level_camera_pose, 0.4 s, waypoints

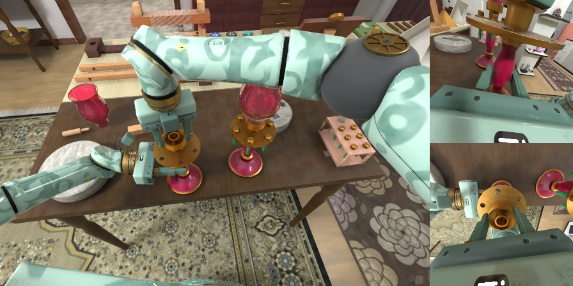R -96 389 303, 0 100 1, 95 0 32, 53. L -92 502 302, 99 11 4, 4 1 -100, 38. Base. Camera 599, 0 80 60, 100 0 0
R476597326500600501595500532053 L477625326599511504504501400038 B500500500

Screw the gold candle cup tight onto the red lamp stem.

R476599325500600499585499448045 L477626326599511504504500400028
